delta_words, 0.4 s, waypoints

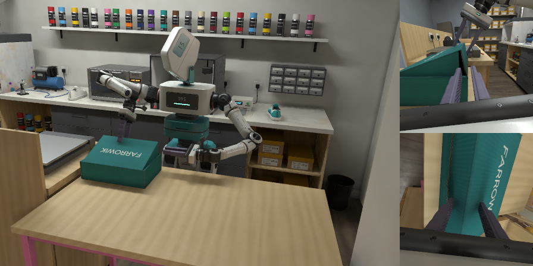R -388 598 1612, -12 87 -47, -21 -48 -85, 60. L -153 630 1579, -97 0 23, 23 -12 97, 22. Base. Camera 747, 1 32 95, 100 -4 0

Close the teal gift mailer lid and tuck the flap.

R right 0 L right 18 up 4 near 4 cw 1 open 2 B500500500
